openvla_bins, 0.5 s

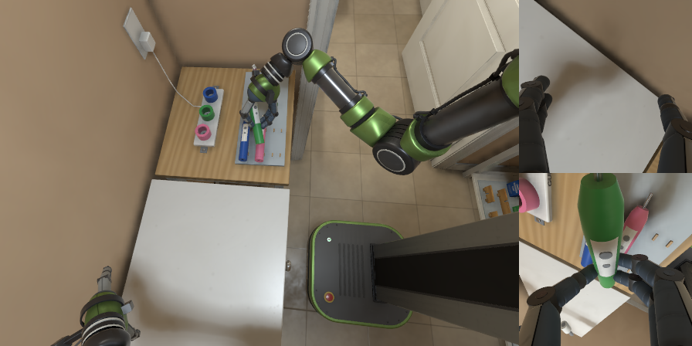R -7 -150 764, -17 63 76, 91 -21 37, 18, tips 0 -17 143, 12 20 146, -12 16 146. L -305 283 550, -33 26 91, -41 -91 11, 126, tips 0 75 145, 12 -74 147, -12 -74 147. Base. Camera 761, -7 -35 -93

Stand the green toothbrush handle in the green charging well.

80 101 125 189 51 86 6 128 128 128 128 128 128 128 128 128 128 128 128 128 128 128 255 128 128 128 128 128 128 128 128 128 128 128 128
